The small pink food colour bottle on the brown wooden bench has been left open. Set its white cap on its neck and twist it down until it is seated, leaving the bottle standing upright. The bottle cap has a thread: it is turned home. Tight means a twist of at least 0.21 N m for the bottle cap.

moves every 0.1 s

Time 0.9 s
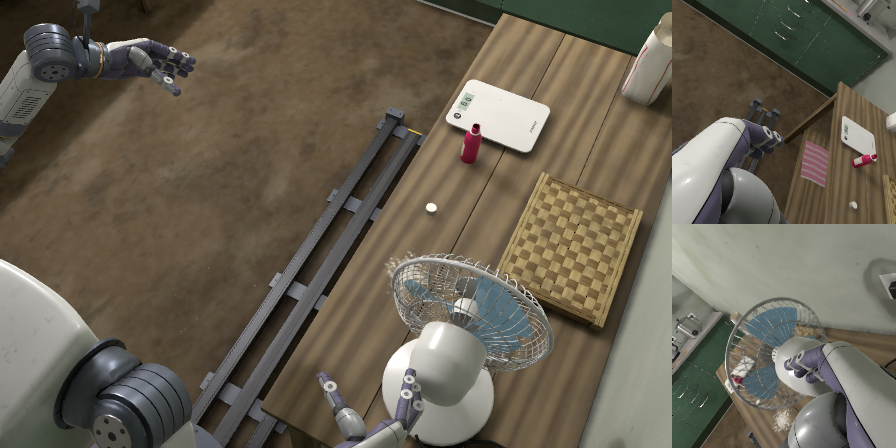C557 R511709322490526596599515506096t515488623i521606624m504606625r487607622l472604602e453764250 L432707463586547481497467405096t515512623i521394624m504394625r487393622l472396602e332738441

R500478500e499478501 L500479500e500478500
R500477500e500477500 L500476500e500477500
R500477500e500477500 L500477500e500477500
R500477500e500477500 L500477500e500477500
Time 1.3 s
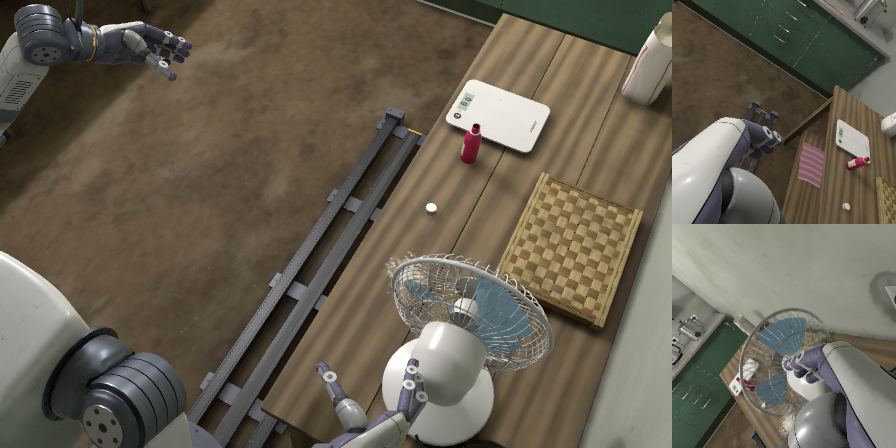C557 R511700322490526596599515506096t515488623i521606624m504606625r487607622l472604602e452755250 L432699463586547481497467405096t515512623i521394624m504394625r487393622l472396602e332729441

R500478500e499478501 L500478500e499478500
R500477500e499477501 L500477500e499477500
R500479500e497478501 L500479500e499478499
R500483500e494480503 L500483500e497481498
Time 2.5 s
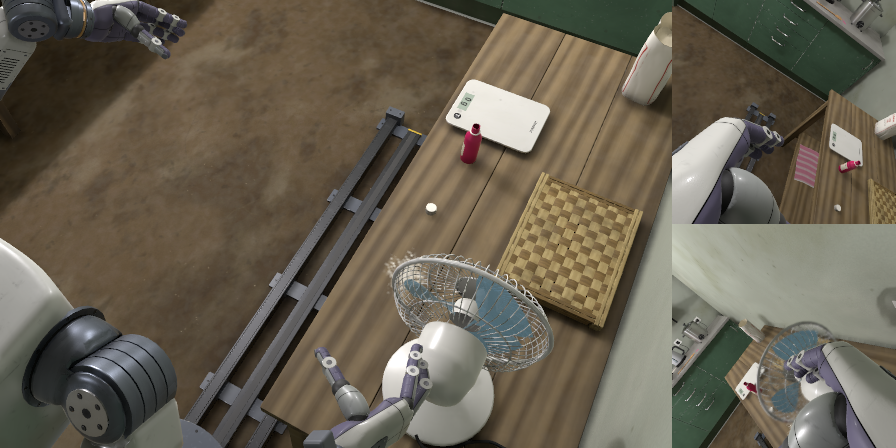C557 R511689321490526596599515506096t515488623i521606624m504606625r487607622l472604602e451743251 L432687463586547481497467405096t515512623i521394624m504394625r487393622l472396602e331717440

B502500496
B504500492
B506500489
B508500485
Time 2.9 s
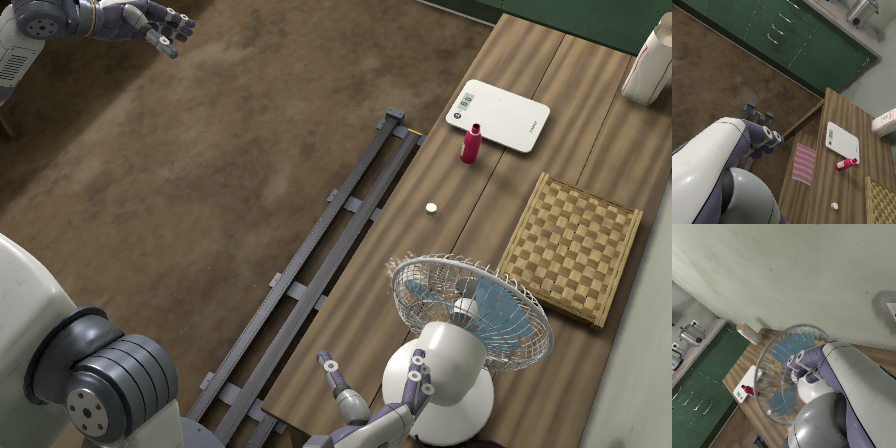C557 R512689320492526596599515504096t515488623i521606624m504606625r487607622l472604602e450743251 L436687463586547479495468406096t515512623i521394624m504394625r487393622l472396602e334717442

B510500482
B512500478
B514501475
B516501472
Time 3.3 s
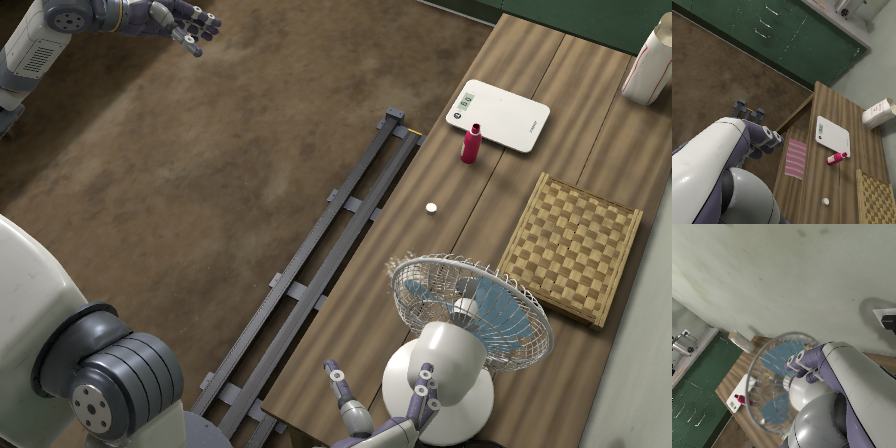C557 R514689316499526597599515497096t515488623i521606624m504606625r487607622l472604602e448743251 L447687464584547474489468406096t515512623i521394624m504394625r487393622l472396602e344717449

B518501469
B521502466
B524503463
L500500501 B527504460
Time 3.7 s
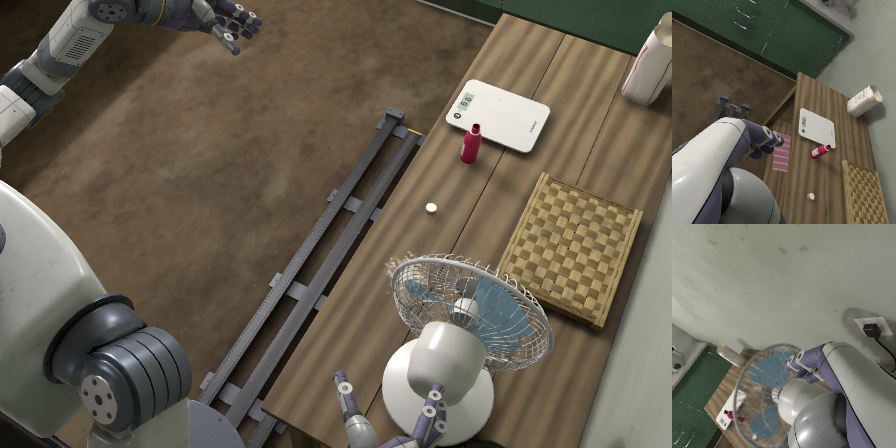C557 R517689311508526596598515488096t515488623i521606624m504606625r487607622l472604602e445743253 L465687465581547465479468408096t515512623i521394624m504394625r487393622l472396602e360717460

B529506457
B532507455
B536508452
B538510450
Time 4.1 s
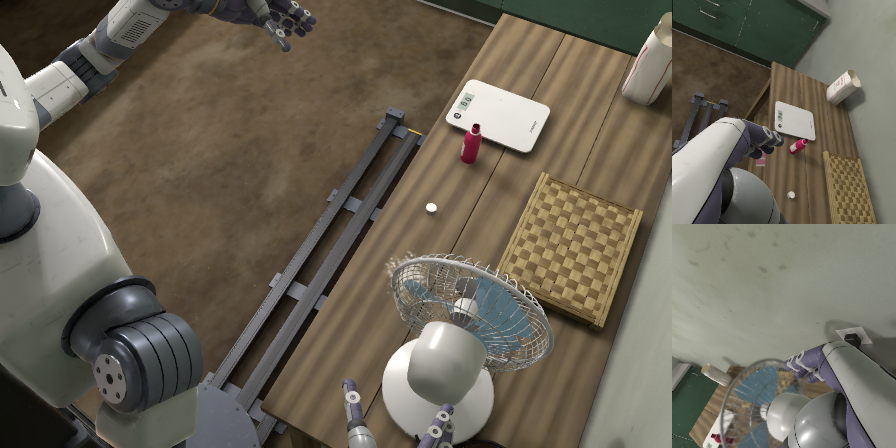C557 R519689307521526594596515475096t515488623i521606624m504606625r487607622l472604602e440743258 L488687466576547455467468411096t515512623i521394624m504394625r487393622l472396602e383717474

B541513447
B544516444
B547518442
B549521440
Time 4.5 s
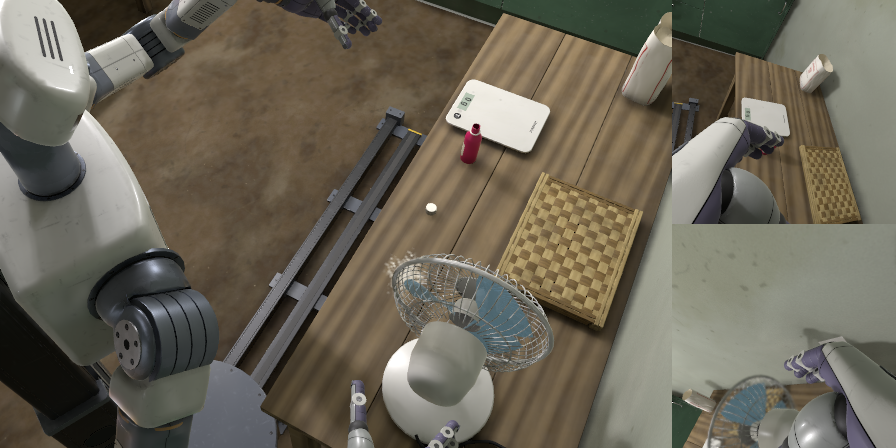C557 R520689304536526590590515460096t515488623i521606624m504606625r487607622l472604602e435743268 L515687467568547443454467418096t515512623i521394624m504394625r487393622l472396602e412717491

B550525439
B553530437
B555533435
B556537433
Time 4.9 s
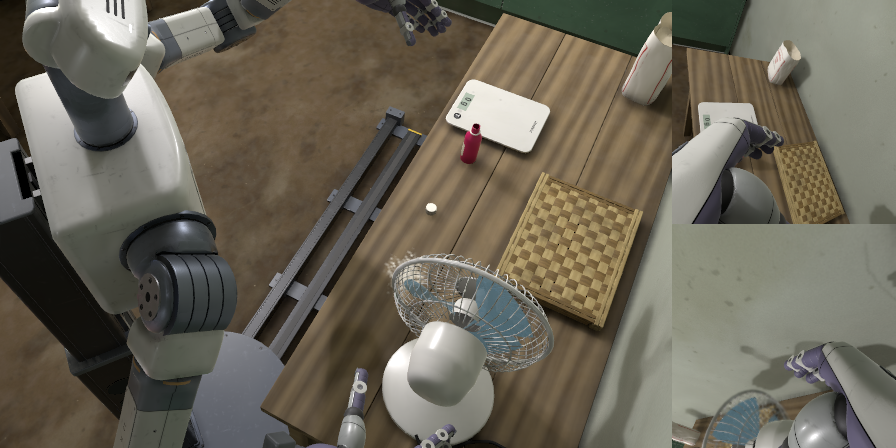C557 R520689306551526582582515444096t515488623i521606624m504606625r487607622l472604602e430743285 L544687467557547432440468427096t515512623i521394624m504394625r487393622l472396602e447717509

B556542432
B556547431
B556550430
B554553429
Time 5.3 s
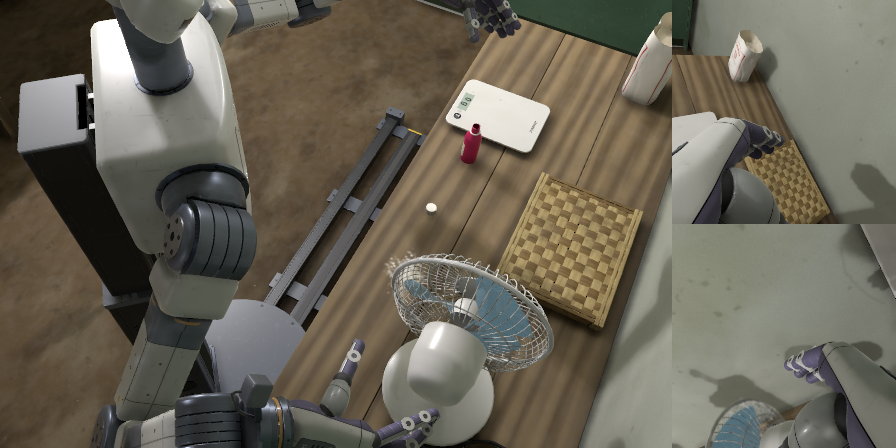C557 R517689314566526570569515429096t515488623i521606624m504606625r487607622l472604602e425743310 L572687467542547422426467441096t515512623i521394624m504394625r487393622l472396602e485717526

B552558429
B551562428
B548564428
B545568426
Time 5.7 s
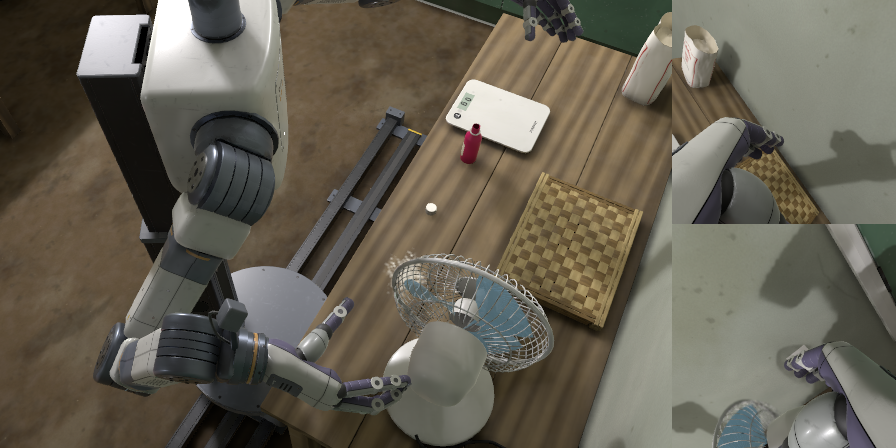C557 R511689327579526555553515417096t515488623i521606624m504606625r487607622l472604602e421743342 L596687465525547415416467457096t515512623i521394624m504394625r487393622l472396602e523717541

B540570427
B538572428
B534574428
B529574428
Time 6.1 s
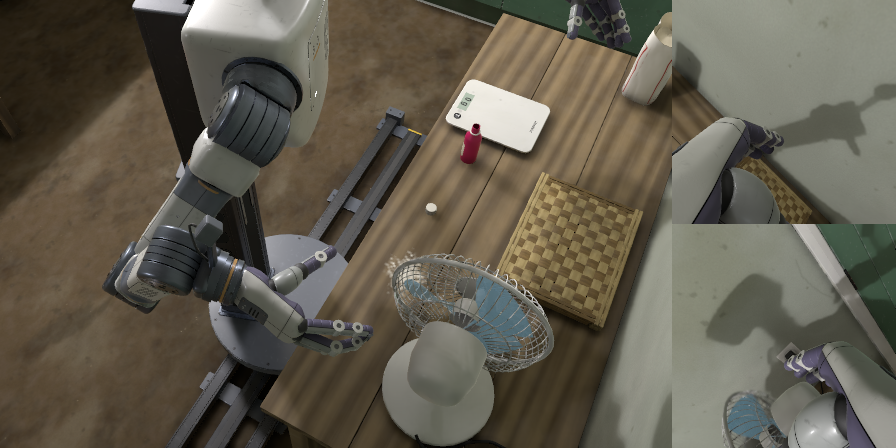C557 R503689346589526538535516407096t515488623i521606624m504606625r487607622l472604602e418743378 L614687463507547412409467475096t515512623i521394624m504394625r487393622l472396602e559717552

B525574429
B520573430
B516573430
B512571432
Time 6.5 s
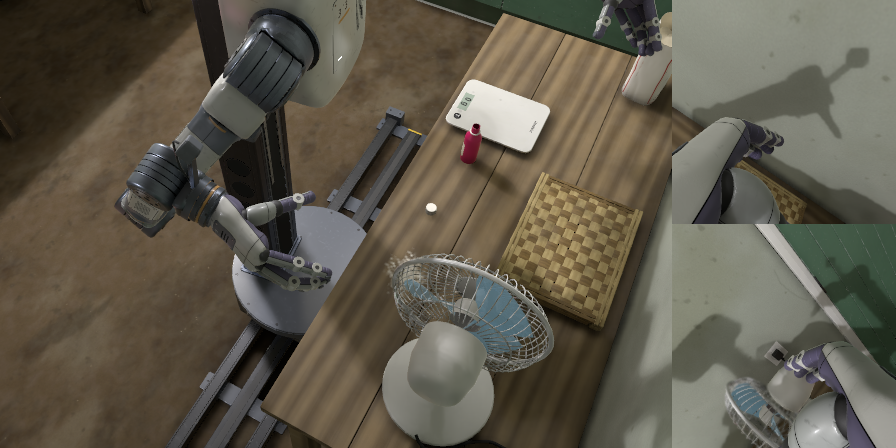C557 R492689368595526519516515402096t515488623i521606624m504606625r487607622l472604602e416743416 L625687461490547412406467494096t515512623i521394624m504394625r487393622l472396602e589717558

B509570432
B505567433
B501563436
B499559438
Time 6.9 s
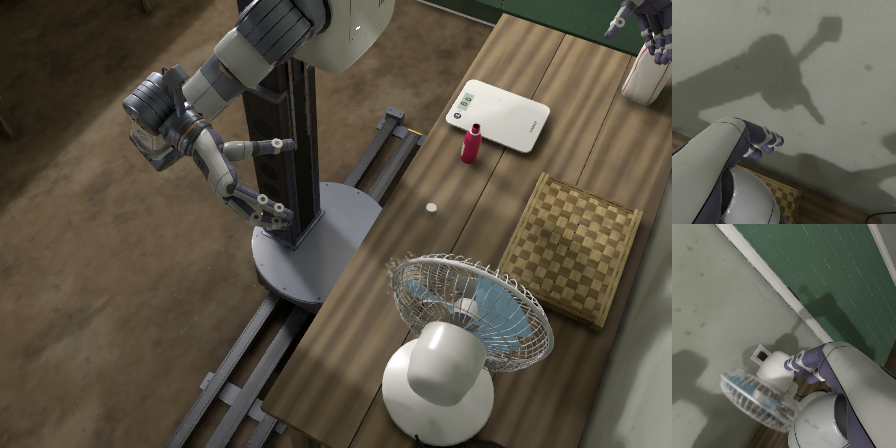C557 R483689389596526503499515401096t515488623i521606624m504606625r487607622l472604602e416743454 L629687458475546415406467510096t515512623i521394624m504394625r487393622l472396602e613717560

B497556440
B494553441
B492550443
B490546445
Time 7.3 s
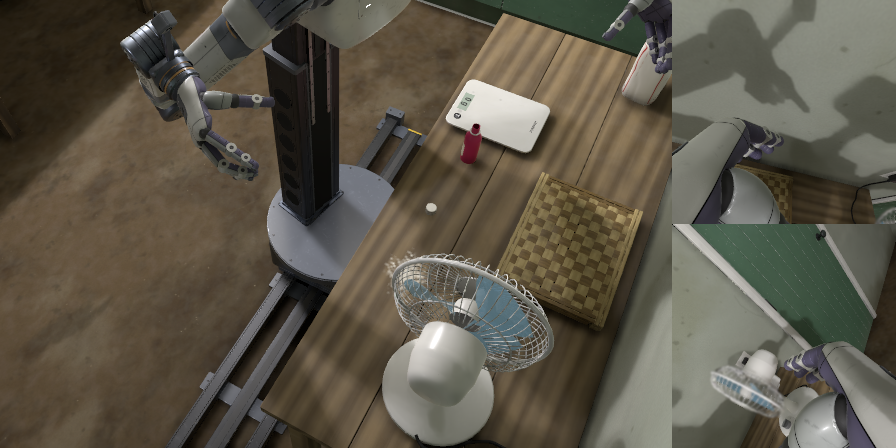C557 R470689414595526485481515403096t515488623i521606624m504606625r487607622l472604602e417743486 L627687455460547421409467527096t515512623i521394624m504394625r487393622l472396602e629717558

B489542447
B490538450
B489535453
B488531455
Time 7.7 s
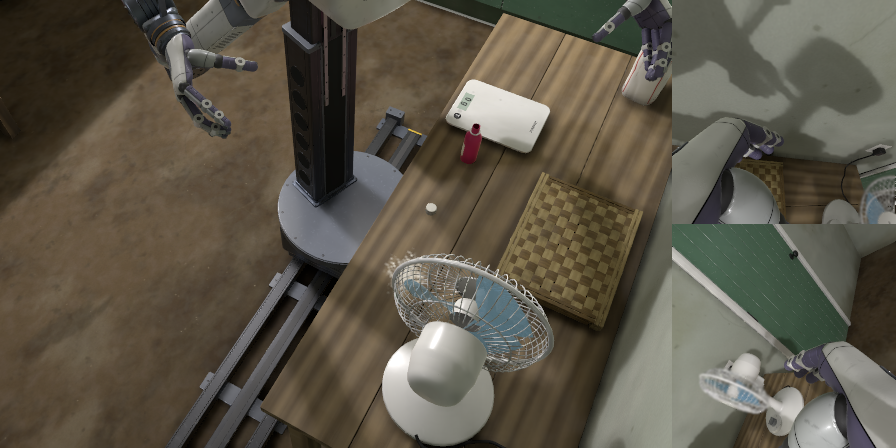C557 R461689434592526472467515407096t515488623i521606624m504606625r487607622l472604602e419743514 L622687452449547428414467540096t515512623i521394624m504394625r487393622l472396602e639717554

B489528458
B489525460
B489522464
B491519467
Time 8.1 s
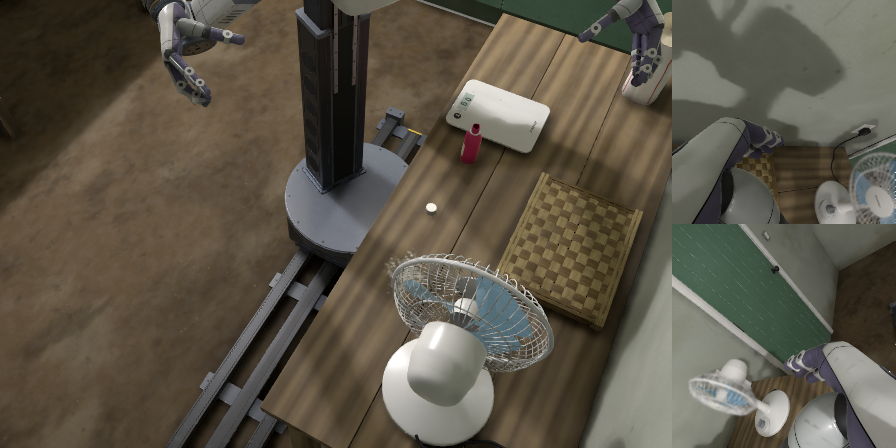C557 R453689450589526462457515411096t515488623i521606624m504606625r487607622l472604602e421743534 L615687450441547434419468549096t515512623i521394624m504394625r487393622l472396602e644717549

B492516470
B492513473
B492512476
B493510479
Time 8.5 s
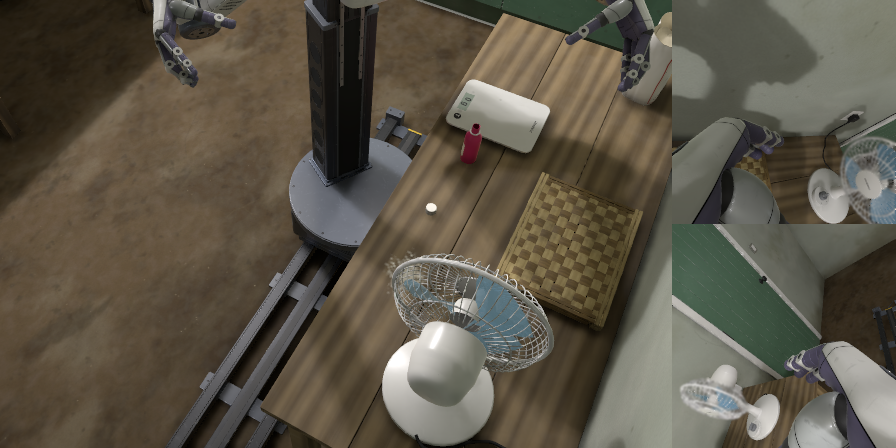C557 R447689460586526455450515415096t515488623i521606624m504606625r487607622l472604602e422743548 L609687448437547438423467555096t515512623i521394624m504394625r487393622l472396602e646717545

B495508483
B496506486
B497505489
B498503493
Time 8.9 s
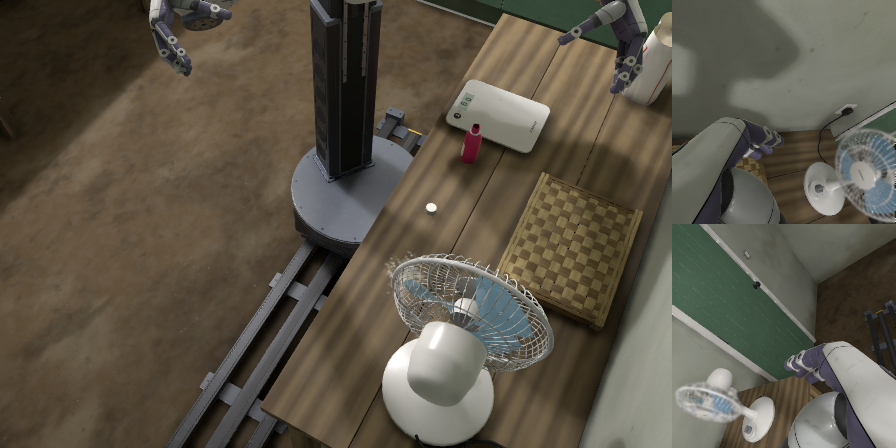C557 R445689465584526452447515416096t515488623i521606624m504606625r487607622l472604602e423743555 L606687447434547441425467558096t515512623i521394624m504394625r487393622l472396602e646717542

hold
hold
hold
hold
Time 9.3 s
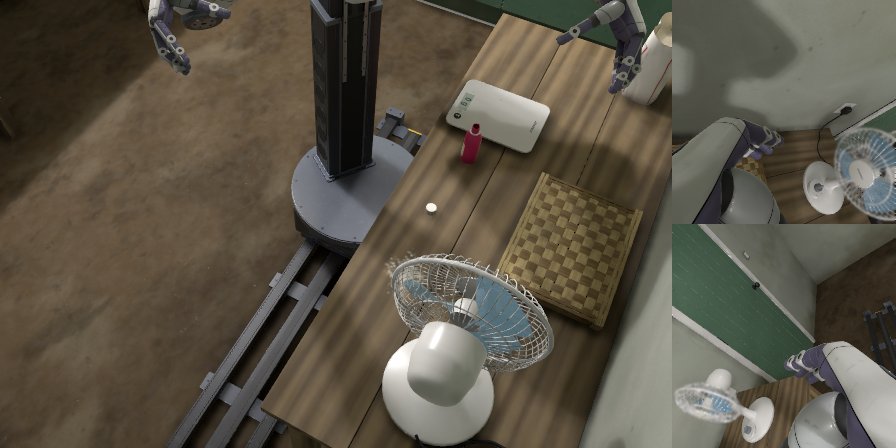C557 R445689466584526452447515417096t515488623i521606624m504606625r487607622l472604602e423743556 L606687447434547441425467558096t515512623i521394624m504394625r487393622l472396602e646717542

hold
hold
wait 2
Ri501500500r500489501l500498501
Ri502500500m501500500r500458494l502476507
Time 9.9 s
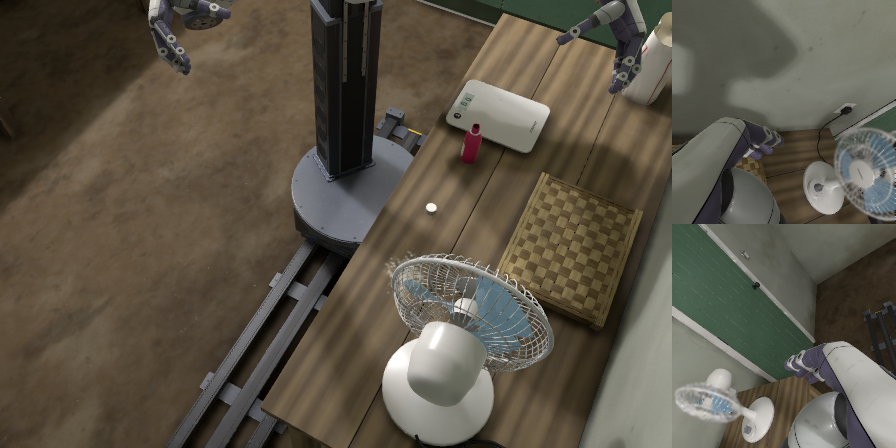C557 R445689466584526452447515417096t515488623i521606624m504606625r487604622l472604602e423743556 L606687448434547441425467558096t515512623i521394624m504394625r487393622l472396602e646717542

Rm502500500r502436467l506446496
Ri502500500m502500500r503448447l507438468
Rr502476456l504462454
Rl501488464
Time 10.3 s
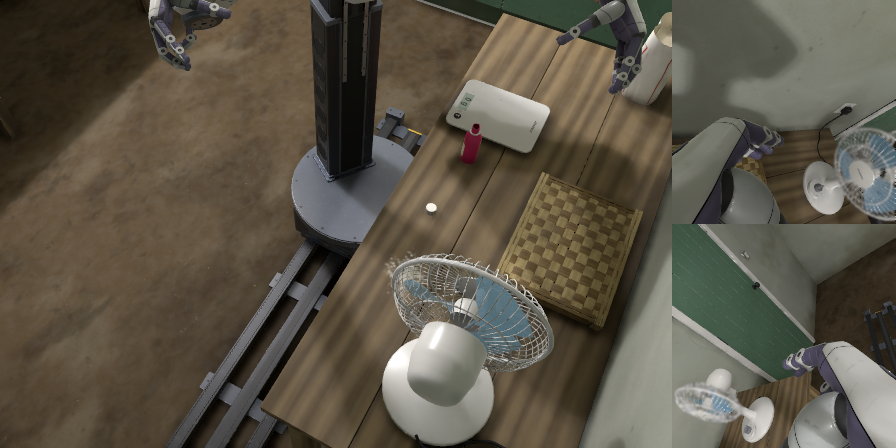C557 R445689466584526452447515417096t515488623i523605624m506606625r490540581l478542587e423743556 L606687448434547441425467558096t515512623i521394624m504394625r487393622l472396602e646717542

Rl500500483
Rt500501500i500499500m500499500r500501495l501500494 Lt500499500i500501500m500501500r500501500l500501500
R504501497499498502500t500512501i500485501m500488500 L499502504499500500500t500489501i500512501m500512500r500512500l500509505
R509504492497495505500 L498506509498501499500i500513501l500508504
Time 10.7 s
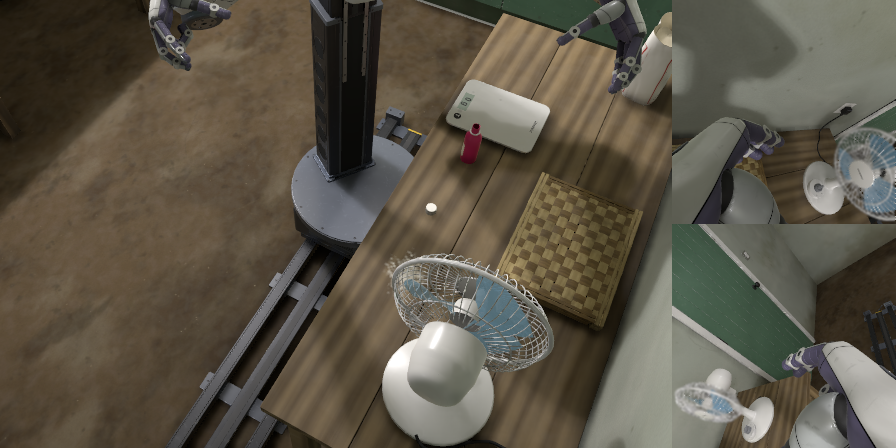C557 R445689465584526452448515416096t515491624i524601625m506603625r490540567l479539560e423743556 L606687448434546441425468558096t515509624i521398625m504397625r487396622l472398603e646717542

R517507486495492508500t500514501i500487500m500488500r500500499 L498512515496502499500i500506501m500511500r500511500
R523510483493489510500t500512500i500489500m500488500 L499518519495503499500t500495500i500503500l501504502
R528513482491487512500t500513500i500489500m500488500 L499522521495503499500t500494501i500503500m500501500
R529516484491487512500t500506500i500495500m500488500 L499522521496502499500t500486501i500509500m500502500r500501500
